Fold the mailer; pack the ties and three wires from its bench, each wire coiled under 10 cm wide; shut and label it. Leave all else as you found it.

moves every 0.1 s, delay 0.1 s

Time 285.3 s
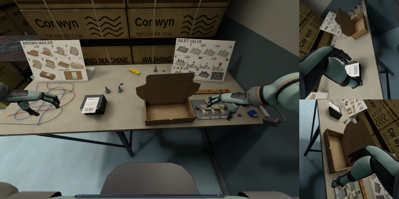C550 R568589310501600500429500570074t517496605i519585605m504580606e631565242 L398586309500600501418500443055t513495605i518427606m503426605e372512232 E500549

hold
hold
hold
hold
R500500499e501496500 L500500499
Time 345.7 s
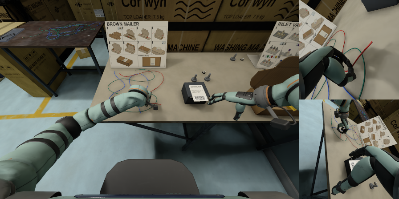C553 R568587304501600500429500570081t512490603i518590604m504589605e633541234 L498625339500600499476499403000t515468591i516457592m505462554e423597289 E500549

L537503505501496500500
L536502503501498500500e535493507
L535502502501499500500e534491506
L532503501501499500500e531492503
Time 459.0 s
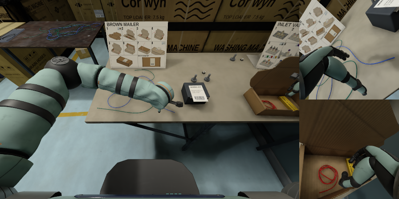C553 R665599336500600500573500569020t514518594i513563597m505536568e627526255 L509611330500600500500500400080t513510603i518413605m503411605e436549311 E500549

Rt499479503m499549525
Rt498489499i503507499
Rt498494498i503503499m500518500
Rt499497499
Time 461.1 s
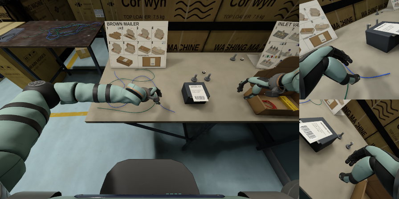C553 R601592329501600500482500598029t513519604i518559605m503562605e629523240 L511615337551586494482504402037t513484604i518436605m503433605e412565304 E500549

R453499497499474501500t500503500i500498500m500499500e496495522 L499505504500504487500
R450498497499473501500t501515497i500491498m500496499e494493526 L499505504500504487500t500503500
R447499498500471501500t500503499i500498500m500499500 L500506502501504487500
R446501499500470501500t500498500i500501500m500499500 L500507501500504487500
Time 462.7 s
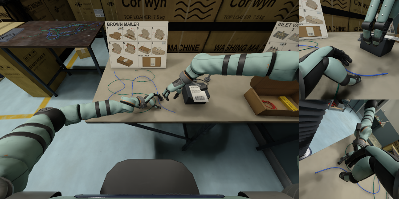C553 R525609335500600499402500482024t513521604i518557605m503558605e599537298 L514627339579560486473513404040t514487604i518434605m504435605e409586292 E500549

hold
Lt498500500
L500500499m500499501
hold
R501498500
hold
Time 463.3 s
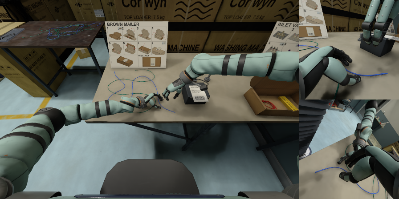C553 R525609335500600500402500482024t513521604i518557605m503558605e599537298 L513627340579560487474513404040t514487604i518434605m504434605e409586292 E500549

L500500499500501500500t497500500
R500499499 Lm499499500
hold
Re501507500
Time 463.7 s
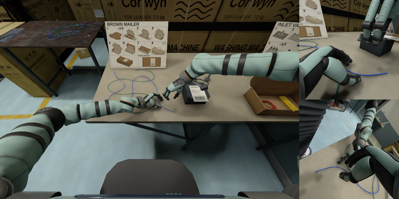C553 R526608336500600500402500482024t513521604i518557605m503558605e599537298 L513627340579560486473513405040t514487604i518434605m504434605e409586292 E500549

Re505519498
Re508531496 Lt497501500
Re507535495
Re504536495
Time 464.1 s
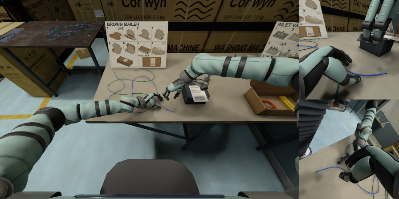C553 R526608336500600500402500482024t513521604i518557605m503558605e601544297 L513627340579560486473513405039t513486604i518434605m504434605e409586292 E500549

R499499499e501536495
Re498536495 L500500499t496501501m499500501
R499501498500508500500e500536491
R498507497500527500500e510525484 Lt496502500
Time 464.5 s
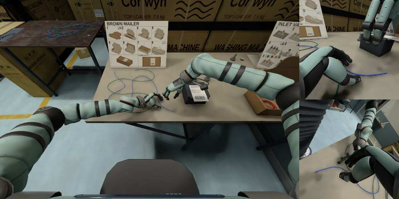C553 R526608335500600500402500482024t513521604i518557605m503558605e602559294 L513627339579560486473513405040t513487605i518434605m503434605e409585292 E500549

R498513495501542500500e517511482
R497514493501548500500e515504485
R496513492501548501500e508508489
R496513493501548501500e500515493
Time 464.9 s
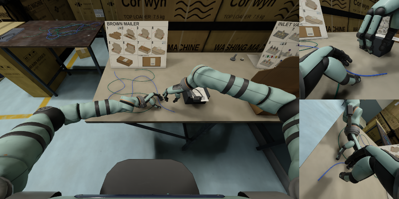C553 R525613334501600500407501536024t513521604i518557605m503558605e608566288 L513627340579560486473513405040t513487605i518434605m503434606e408585292 E500549

R496514494501548501500e491523498
R495513494501549500500e482529502
R496512494501549500500e474530506 Lm500500499
R497507496501549500500
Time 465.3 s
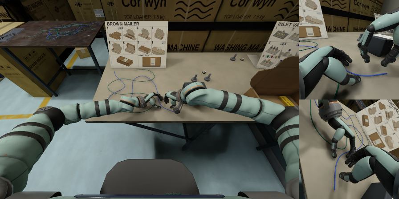C553 R524620332500600499455501589024t513521604i518557605m503558605e605576286 L513627340579560486473513405040t513487605i518434605m503434606e409585293 E500549

R498507497501541499500
R498512498501521499500
R498515498e494501504
Re501476516
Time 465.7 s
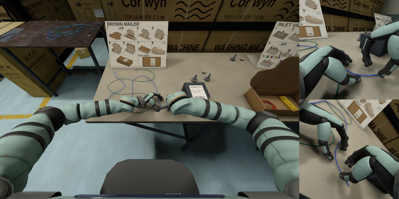C553 R523625331499600500509500600024t513521604i518557605m503558605e594586288 L514627340579560486473513405040t513487605i518434605m503434605e409585292 E500549

R500501499e502457524 Lt496503499
Re498449525 Lm501500501
Re494449524
Re489450522
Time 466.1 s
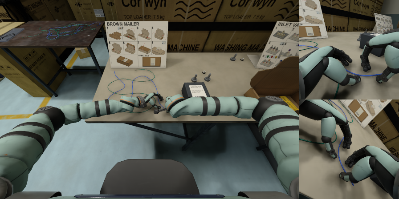C553 R523627331500600501509499600024t513521604i518557605m503558605e594571296 L513627340579560486473513405040t513487604i518434605m503434605e409585292 E500549

Re484451519
R500498499e480452516
Re475453514 Lt496502500
R501498499499497500500t500497500i500504500m500503500e475456510 Lt498499500i500503500m499503499
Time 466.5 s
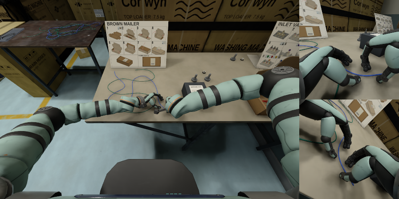C553 R523627331500600501509499600024t513521604i518557605m503558605e587550305 L513627340579560486473513405040t513487604i518434605m504434606e409585292 E500549

R501498499499477499500t500491500i500509500m500509500e500470499 L500500498t499495500
R501498499499455499500e523482489 L501500498501500500500t501483498i500510499m500506499
R503498498499445500500 Lt502473493i500516496m500510497
R503499497500442500500e518482489 L503500498t502473491i500517495m500512497
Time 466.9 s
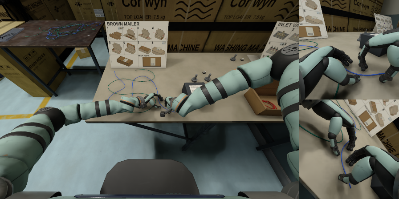C553 R523627331500600500476500597037t513515604i518564605m503565605e587536305 L514627339579560486473514405033t513482604i518438605m504436605e409586292 E500549

R502498498500442501500 L502499498t499510502i500494501m499500501
R501498498500443501500 L501499498501501500500i500488503
R501498498500448500500 L500499499m499493503
R501499499499469500500 Lm499494503
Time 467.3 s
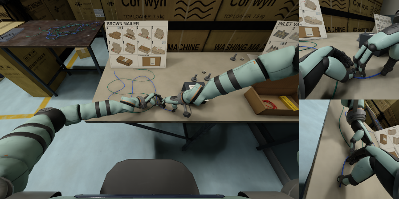C553 R524627330500600501410500545041t513512604i518566605m503567605e588527302 L514627339579560486472515405019t513474603i518443604m504442604e409586292 E500549

R500499499499490500500 Lm499494502
hold
R501499499 L501499499500500500500m499495501
hold
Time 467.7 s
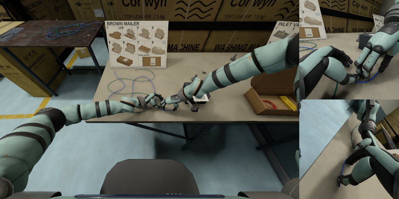C553 R524627330500600500402500519041t513512604i518566605m503567605e584525304 L514627339579560486472515405031t513483604i518438605m504439605e409586292 E500549

Lt500501500
hold
hold
R500499499500493500500 L499499500
R500499499500486500500 L499500500500499501500m500499500
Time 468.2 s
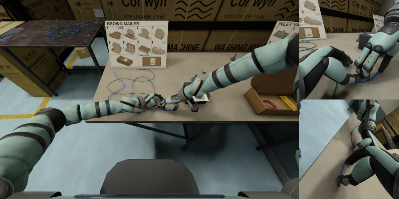C553 R524627330500600500402500519042t513512604i518566605m503567605e584525304 L514627339579560486472515405033t513483604i518438605m503436606e409586292 E500549

R499499499500484500500 L499500500
R499500499500481500500 Lm499500500
R500500499500467500500 Lm499501500
R500499498500452500500i500501501e480516510 Lt499499500
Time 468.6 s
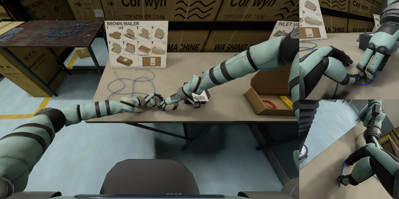C553 R524627330500600500400500495042t513512604i517566605m503567605e580525305 L514627339579560487472515405034t514484604i518438605m504436606e409587292 E500549

R501499499500445499500e481523510 Lm499502500
R503500499500443499500e475524510 Lt498499501
R503500499500443499500i501500500 Lm499503500
R502500498500444499500e462516508
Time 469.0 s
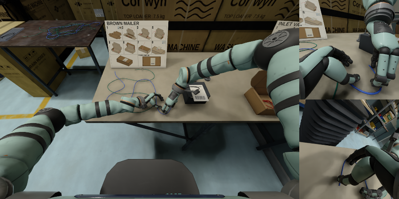C553 R525627329499600500433500425042t513512604i517567606m503567605e572532309 L514627339579560487472515405033t513483605i518438605m503436606e409587291 E500549

R500500498500443499500t499499500
R500500499500443499500 Lm500503499
R500500500501443499500e466502500 Lt498500499m500504499
R500499499501443499500
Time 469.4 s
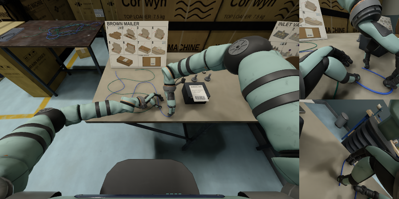C553 R525627329499600500512500401042t513512604i518567605m503567605e556536311 L514627339579560487472515405032t513483605i518438605m503437606e409587292 E500549

R500499499501443499500i501500500
R500500500500443499500
R500499499500442499500
R501499499500443500500 Lt497501499m500503499
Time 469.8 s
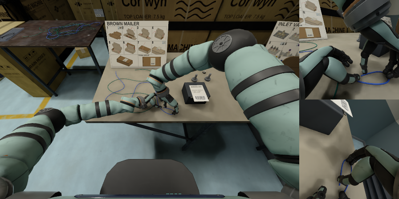C553 R525627329500600500583500445041t513512604i518566605m504566605e544531309 L514627339579560487473515405032t513483605i518438605m503438605e409587291 E500549

R500499499500444500500t499499501
R500499499501444500500m500502501
R500499499500443500500e501482495
R501499498500444500500t499499500e513488499 Lt498501500
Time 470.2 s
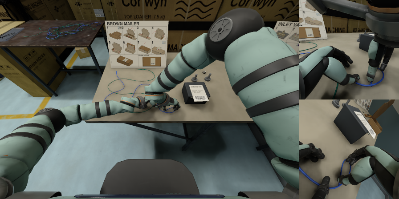C553 R525627330500600500596500528041t513512605i518566605m503566605e538521306 L514627339579560487473515405031t513483604i518438605m504440605e409587292 E500549

R501500499500444500500i500501500e519491501 Lt498501501
R500500499500448500500i499500500 Lm499501500
R500500498500468501500 Lm499500500
Lm500498501
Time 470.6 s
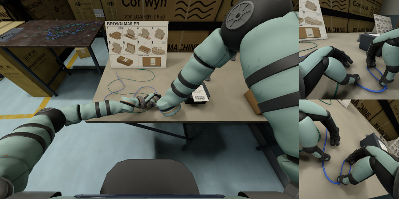C553 R525627329501600500543500590042t513512605i518566605m503567605e544516306 L514627339579560487473515405030t513483604i518438605m503440605e409587292 E500549

R501500500501499501500
Rt499498499 Lt498502500m500498501
R501499500500501500500
hold
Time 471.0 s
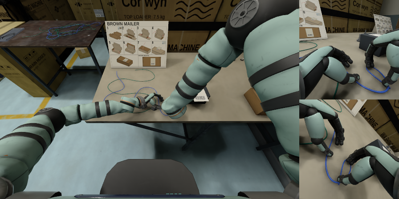C553 R525627329500600500533500594042t513512605i517566605m503567605e545515306 L514627339579560487473515405030t513482604i518438605m504440605e409587292 E500549

Lm500497501
R501499500500504501500t500502500i500497500m500498500 Lt497503501
R501499501500522501500t500505500i500495500m500495500
R501499501501540500500
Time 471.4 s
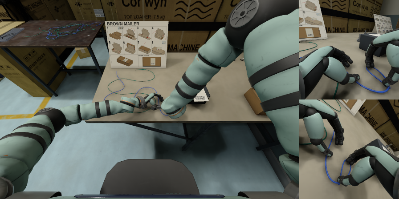C553 R525627329500600500536500593042t512512604i517566605m504566605e545515306 L514627339579560487473515405031t513482604i518438605m504439605e409587292 E500549

R500496499500547500500t500505500i500497500m500496500
R500492498500547500500t501505500i500496500 Lm500501499
R501484499500546500500t502516497i500489498m500495499 Lt497504499
R501478500500547500500t500500501i500499500m500499500
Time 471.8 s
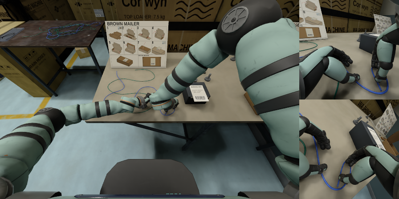C553 R526626329500600500585500552031t512517604i517561605m504561605e543519306 L514627339579560487473515405032t513482605i518438605m504437606e409586292 E500549

R501479502500551500500t500497501i500503500
R501484504500556500500
R501486506500558500500
R501487506500558500500
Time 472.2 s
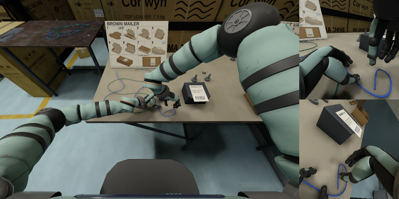C553 R525618330500600501597500477028t513519605i517560605m504560605e545521307 L514627339579560487473515405032t513483604i518438605m504438605e409586292 E500549

R502487506500558501500
R502487506500558501500 Lm500500501
R502487505500557500500
R502487505500557500500
